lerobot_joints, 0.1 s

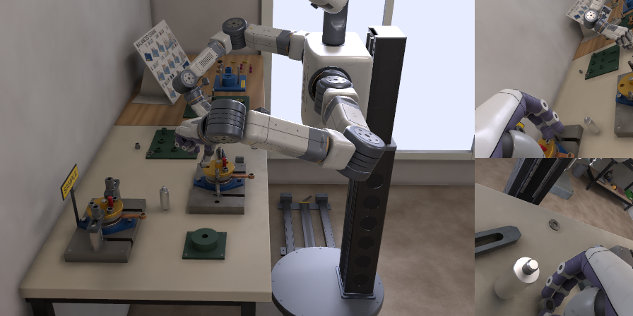R joints 94 32 -112 92 132 -75 -103, 444 -98 22, 0 0 -100, -86 50 0, 11, tips 15 31 124, 23 58 125, 6 57 126, -10 40 60, -21 40 54. L joints 93 94 -70 79 137 -90 -62, 417 527 282, 17 -26 -95, -53 79 -31, 31, tips 15 -24 124, 24 -70 126, 6 -70 125, -10 -40 65, -21 -39 59. Torso joints 647. Camera 279 1551 842, 4 -88 -48, -100 -4 -1
{"right_j1.pos": 94.3, "right_j2.pos": 31.5, "right_j3.pos": -111.6, "right_j4.pos": 91.9, "right_j5.pos": 131.7, "right_j6.pos": -75.0, "right_j7.pos": -102.5, "right_grip.pos": 12, "right_thumb_x.pos": 15.3, "right_thumb_y.pos": 31.4, "right_thumb_z.pos": 124.1, "right_index_x.pos": 23.5, "right_index_y.pos": 58.4, "right_index_z.pos": 124.7, "right_middle_x.pos": 6.5, "right_middle_y.pos": 56.9, "right_middle_z.pos": 125.6, "right_ring_x.pos": -9.6, "right_ring_y.pos": 39.8, "right_ring_z.pos": 59.6, "right_little_x.pos": -21.0, "right_little_y.pos": 39.5, "right_little_z.pos": 54.0, "left_j1.pos": 92.7, "left_j2.pos": 94.5, "left_j3.pos": -69.8, "left_j4.pos": 79.1, "left_j5.pos": 136.7, "left_j6.pos": -89.6, "left_j7.pos": -61.8, "left_grip.pos": 32, "left_thumb_x.pos": 15.1, "left_thumb_y.pos": -23.8, "left_thumb_z.pos": 124.4, "left_index_x.pos": 23.6, "left_index_y.pos": -70.0, "left_index_z.pos": 125.7, "left_middle_x.pos": 6.5, "left_middle_y.pos": -69.7, "left_middle_z.pos": 125.0, "left_ring_x.pos": -9.6, "left_ring_y.pos": -40.2, "left_ring_z.pos": 65.5, "left_little_x.pos": -21.1, "left_little_y.pos": -39.2, "left_little_z.pos": 59.2, "t1.pos": 647.3}

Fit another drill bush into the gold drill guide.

{"right_j1.pos": 94.6, "right_j2.pos": 31.6, "right_j3.pos": -111.4, "right_j4.pos": 92.1, "right_j5.pos": 131.8, "right_j6.pos": -75.2, "right_j7.pos": -102.3, "right_grip.pos": 0, "right_thumb_x.pos": 15.5, "right_thumb_y.pos": 39.8, "right_thumb_z.pos": 122.2, "right_index_x.pos": 22.9, "right_index_y.pos": 55.3, "right_index_z.pos": 123.7, "right_middle_x.pos": 6.1, "right_middle_y.pos": 51.2, "right_middle_z.pos": 123.3, "right_ring_x.pos": -9.7, "right_ring_y.pos": 40.0, "right_ring_z.pos": 58.2, "right_little_x.pos": -21.0, "right_little_y.pos": 40.5, "right_little_z.pos": 52.0, "left_j1.pos": 92.7, "left_j2.pos": 94.5, "left_j3.pos": -69.8, "left_j4.pos": 79.1, "left_j5.pos": 136.7, "left_j6.pos": -89.6, "left_j7.pos": -61.8, "left_grip.pos": 33, "left_thumb_x.pos": 15.0, "left_thumb_y.pos": -23.1, "left_thumb_z.pos": 124.3, "left_index_x.pos": 23.6, "left_index_y.pos": -69.9, "left_index_z.pos": 125.8, "left_middle_x.pos": 6.5, "left_middle_y.pos": -70.2, "left_middle_z.pos": 125.8, "left_ring_x.pos": -9.6, "left_ring_y.pos": -40.2, "left_ring_z.pos": 65.2, "left_little_x.pos": -20.9, "left_little_y.pos": -39.2, "left_little_z.pos": 59.2, "t1.pos": 647.4}
